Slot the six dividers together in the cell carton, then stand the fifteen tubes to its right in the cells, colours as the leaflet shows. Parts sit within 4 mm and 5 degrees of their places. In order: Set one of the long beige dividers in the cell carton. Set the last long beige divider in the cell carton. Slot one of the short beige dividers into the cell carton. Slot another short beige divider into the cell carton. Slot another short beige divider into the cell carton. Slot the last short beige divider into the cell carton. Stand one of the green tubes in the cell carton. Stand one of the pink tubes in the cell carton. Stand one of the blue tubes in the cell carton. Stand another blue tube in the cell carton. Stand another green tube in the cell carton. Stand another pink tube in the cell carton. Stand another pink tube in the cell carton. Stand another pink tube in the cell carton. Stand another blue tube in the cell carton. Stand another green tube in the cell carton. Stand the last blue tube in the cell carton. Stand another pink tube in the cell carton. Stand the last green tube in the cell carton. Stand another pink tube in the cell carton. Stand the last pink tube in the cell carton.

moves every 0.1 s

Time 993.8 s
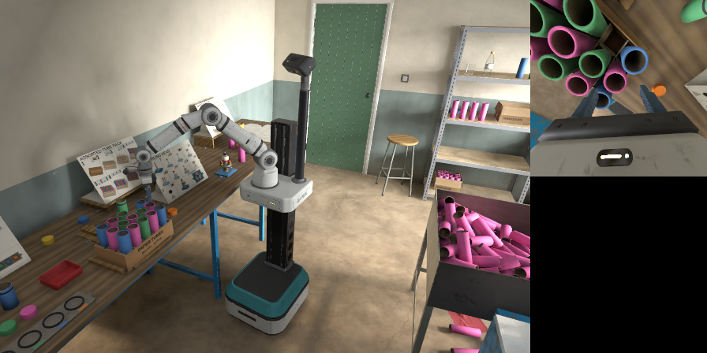C526 R358710623500600500463500593076e434612653

R527499563
R526499563
R526499563
R526499564
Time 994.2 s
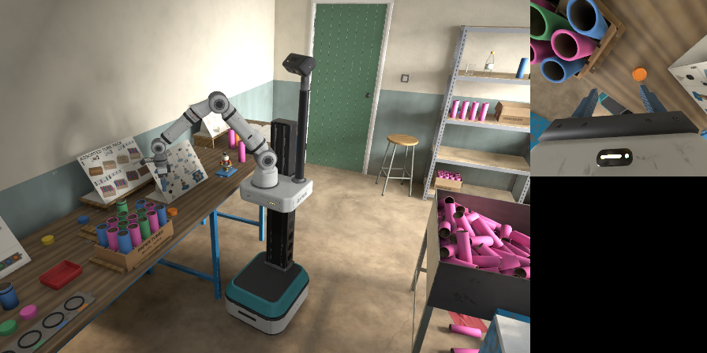C526 R369710650500600500463500593076e443600667

R526499564
R526499564
R526499563
R526499563
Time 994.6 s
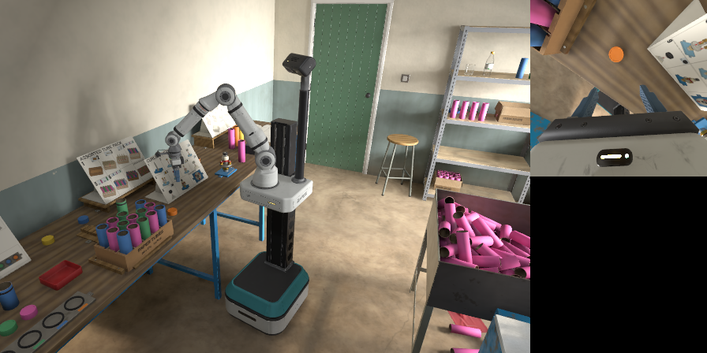C526 R381710678500600500463500593076e451593679

R526499564
R526499564
R525499564
R525499564
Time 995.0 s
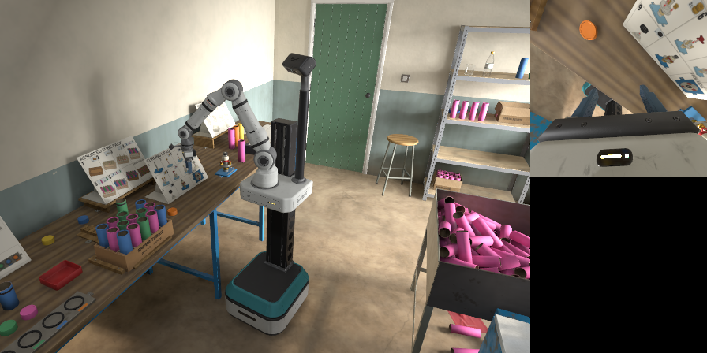C526 R392710705500600500463500593076e458590690

R525499564
R526500564
R526499565
R525499565
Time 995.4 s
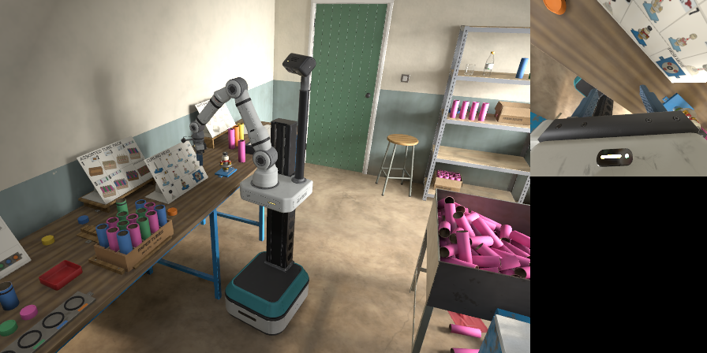C526 R401710729500600499463500593076e464589700

R525499565
R525499565
R526500565
R525500565
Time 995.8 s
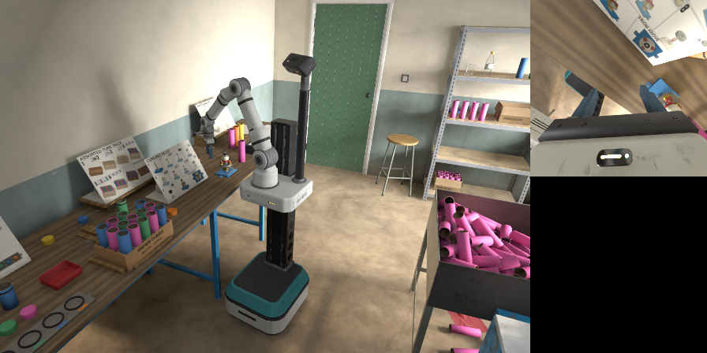C526 R414709760500600499463500593076e467591712

R525499565
R526500565
R526500565
R525500565
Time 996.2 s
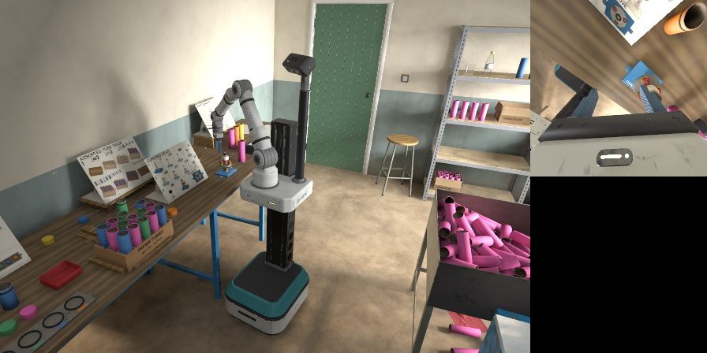C526 R425709787500600499463500593076e469595725

R525499565
R526500565
R526500566
R526500565
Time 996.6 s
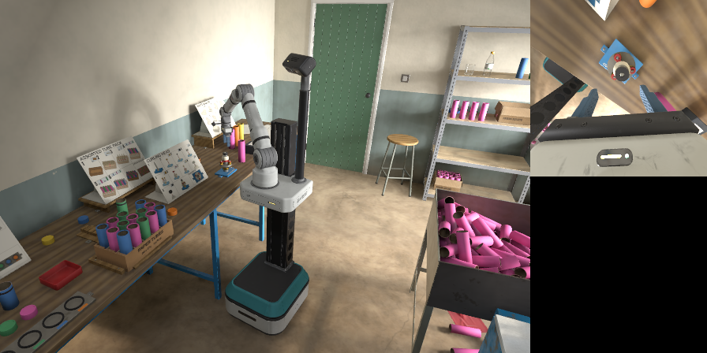C526 R435709814500600499463500593076e471604741

R526500565
R526500564
R525500564
R525500564
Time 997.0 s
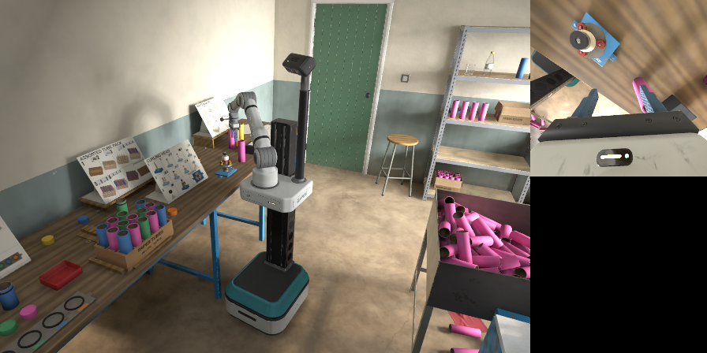C526 R445709838500600499463501593076e475618757

R525501562
R522505554
R517509542
R510512526
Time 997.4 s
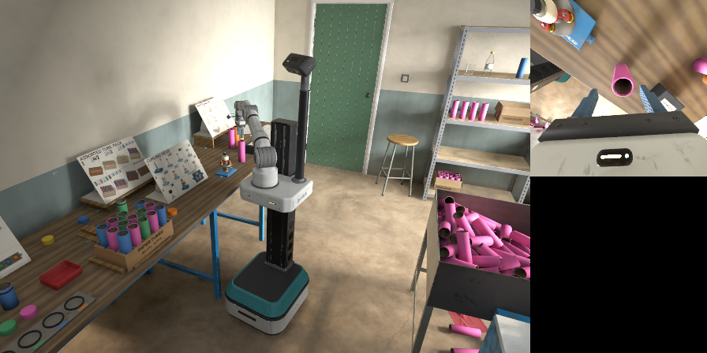C526 R455711863500600500463500593076e478642772

R504512513
R500507505
hold
hold
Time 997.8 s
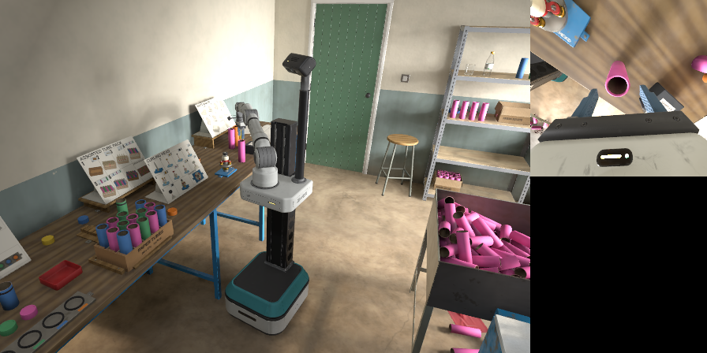C526 R455714865500600500463500593076e478649775

R500500499
hold
hold
R501507500
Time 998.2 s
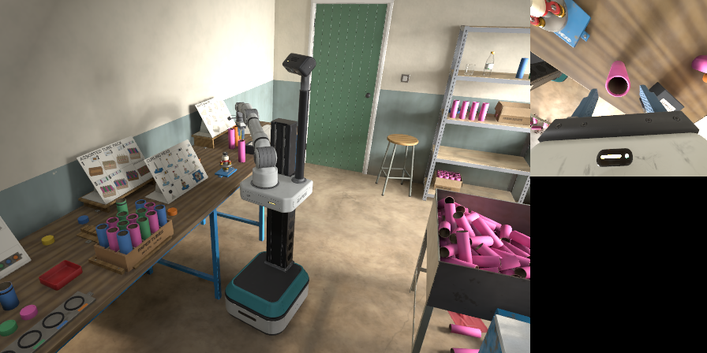C526 R455714865500600500463500593076e478649775

R501517499500500500494
R501528499
R500533499
R500530499
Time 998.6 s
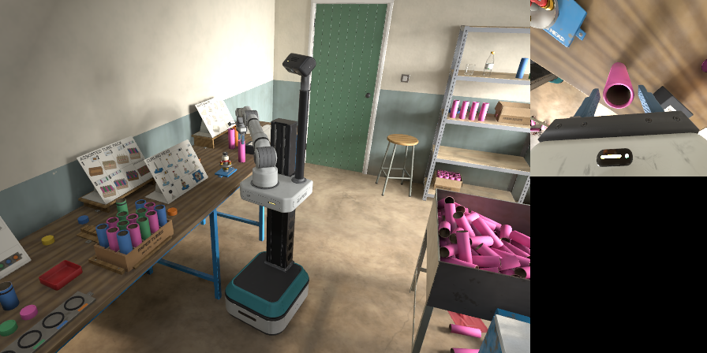C526 R456726864500600500463500593070e478651776

R500522500500500500481
R500511500
hold
hold
hold
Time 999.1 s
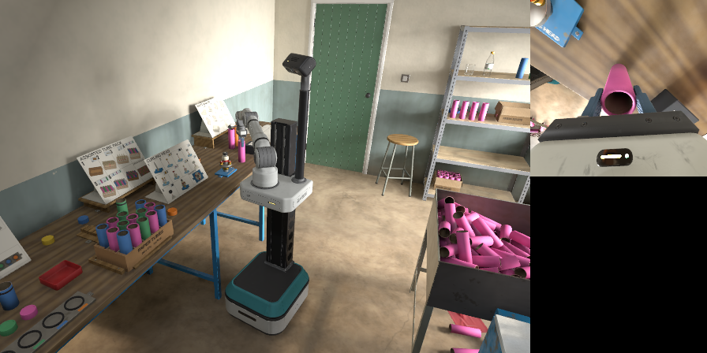C526 R456730865500600500463500593053e478654777

hold
R500492500
R500482500
R500466500
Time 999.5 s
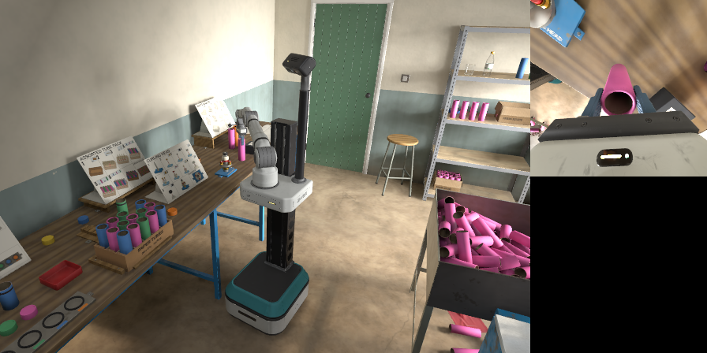C526 R456725865500600500463500593053e478652776

R500452499
R499442499
R498441496
R493450487
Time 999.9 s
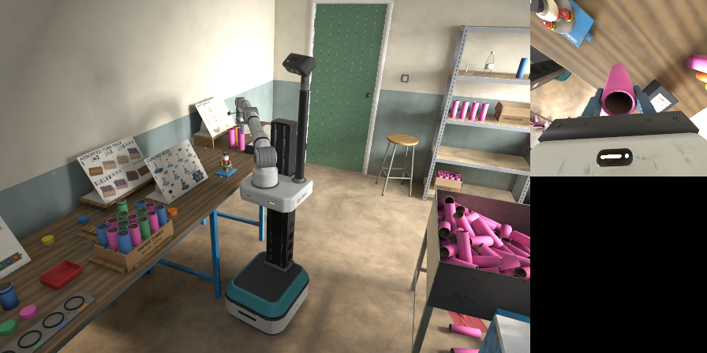C526 R456704864500600500463500593053e479646774

R487461475
R480468459
R475470449
R473473443
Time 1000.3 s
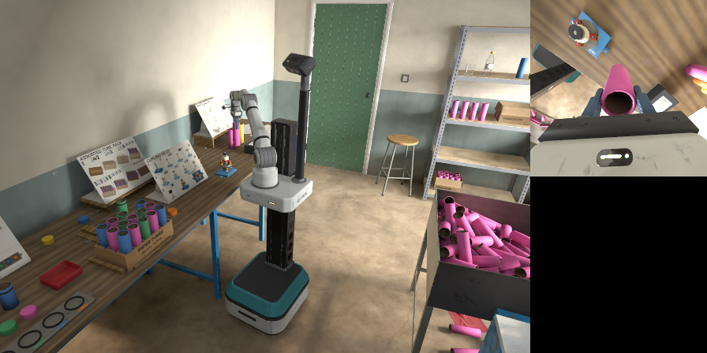C526 R447688845500600500463500593053e477622760

R472477442
R471485441
R470491439
R470496438
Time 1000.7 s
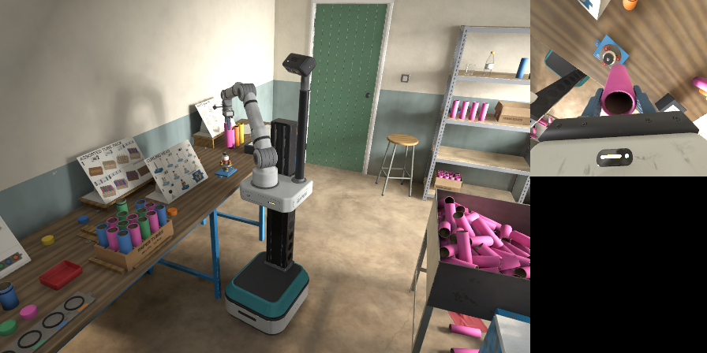C526 R435683819500600501463500593053e475603741

R470497439
R470498439
R470498439
R470498438
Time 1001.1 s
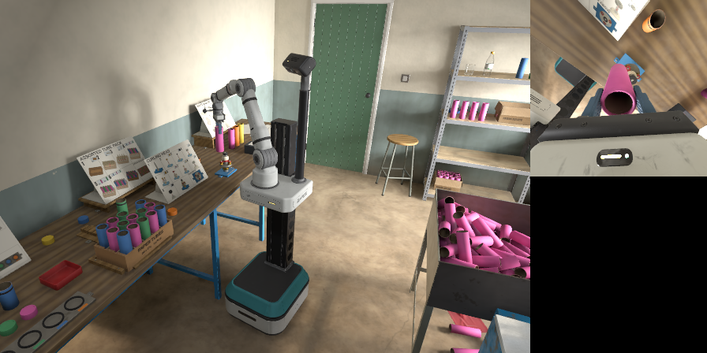C526 R424682796500600501463500593053e473593724

R470498438
R469498439
R469498439
R469498439
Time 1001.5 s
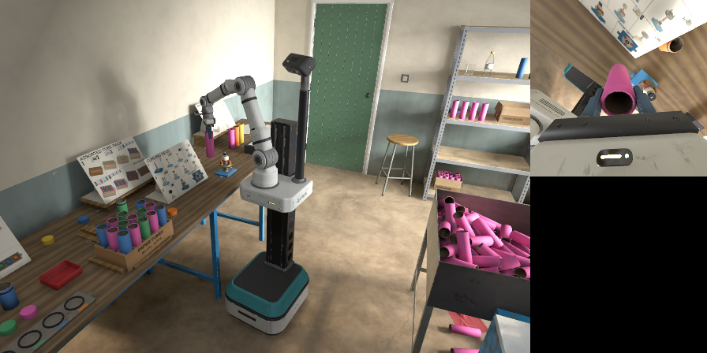C526 R410682766500600501463500593053e473588710

R470498438
R470498438
R469498438
R468498439
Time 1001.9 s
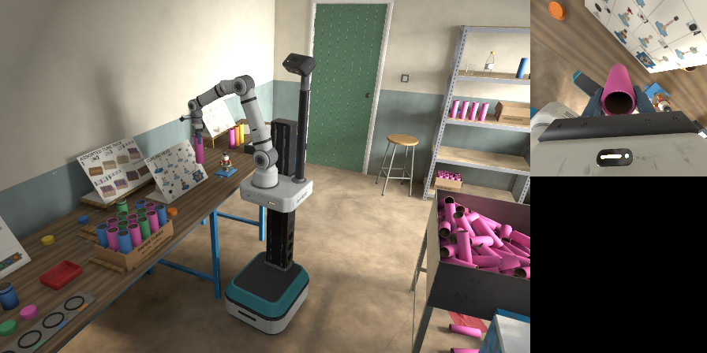C526 R397681739500600501463499593053e472585700

R469498439
R469498438
R469498438
R469499438
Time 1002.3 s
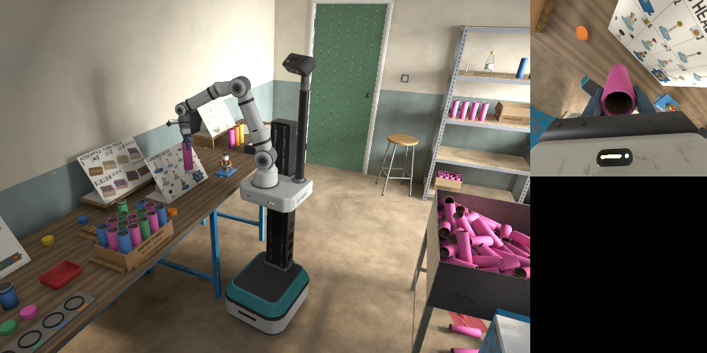C526 R385680713500600501463499593053e468586692

R468499438
R468498438
R468498438
R469499438
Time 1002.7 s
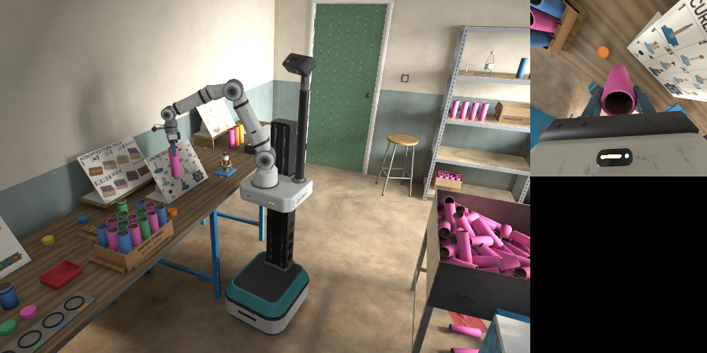C526 R373680686500600501463499593053e460588685

R468499438
R468499438
R468499438
R469499438
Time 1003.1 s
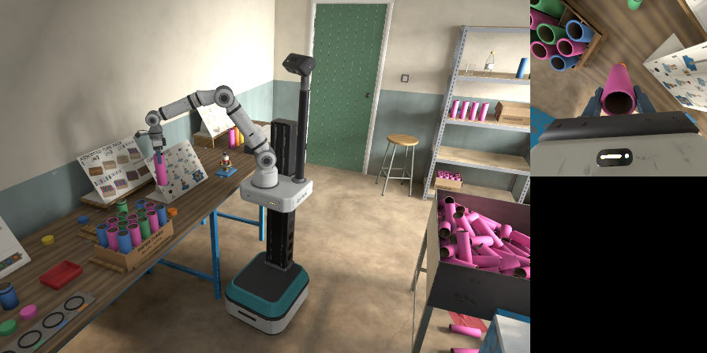C526 R360679659500600501463499593053e449595675

R469499438
R469499438
R469500438
R470500439
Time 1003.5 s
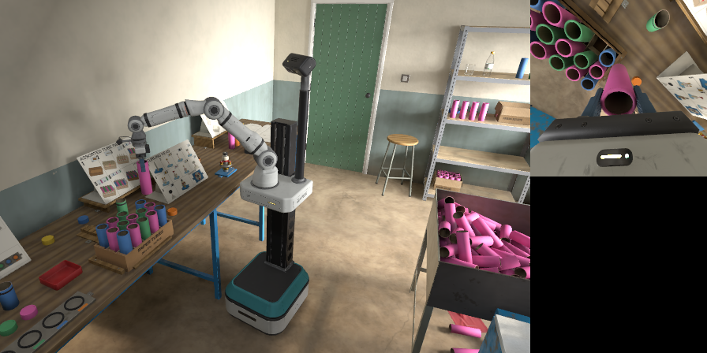C526 R347678633500600501463499593053e436607662

R471501441
R475504449
R480507460
R487509475
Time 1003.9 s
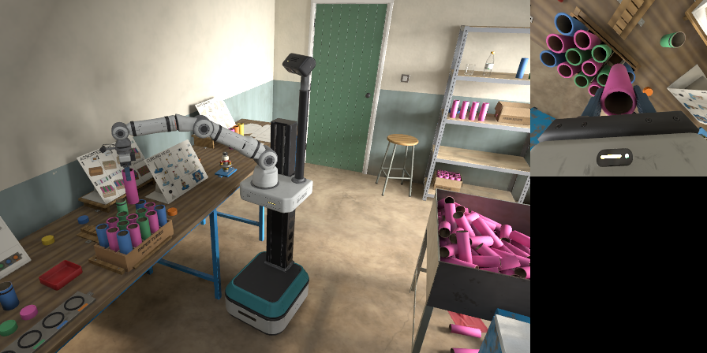C526 R338680612500600501463500593053e424626650

R493510486
hold
R499501499
hold
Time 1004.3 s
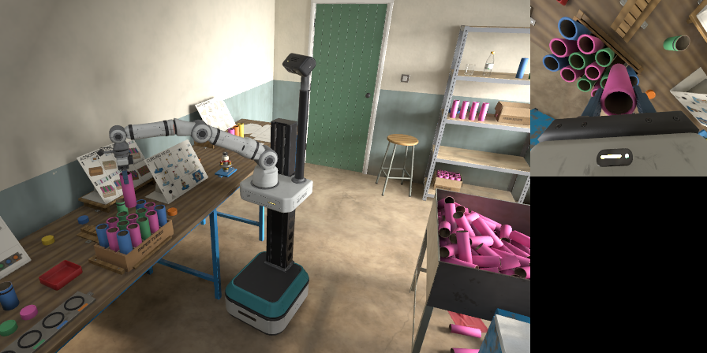C526 R337682610500600500463500593053e421632647

hold
R501506500
R501513500
R501524500
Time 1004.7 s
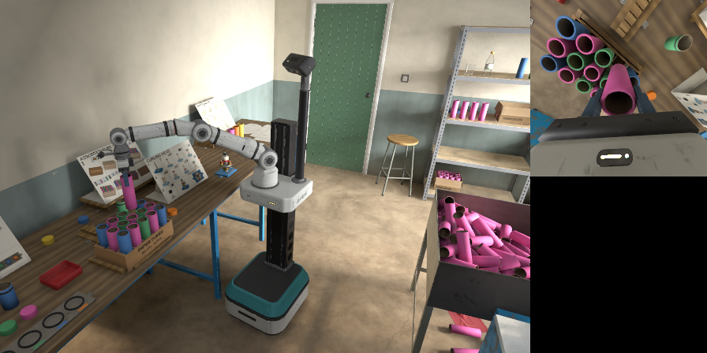C526 R337686610500600500463500593053e422631647

R500534500
R500540500
R500539500
R500530500
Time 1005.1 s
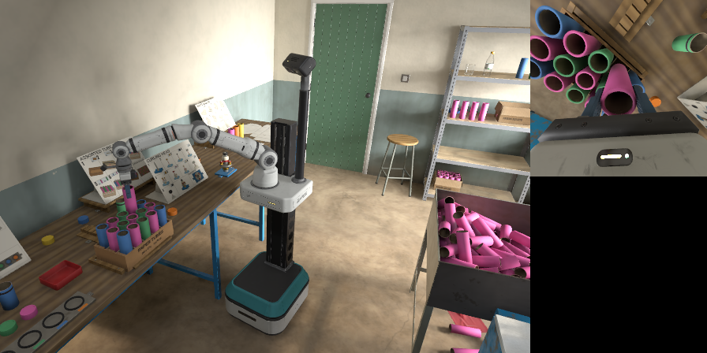C526 R337703610500600500463500593053e421632647

R501521500
R501515500
R501512501
R500510501
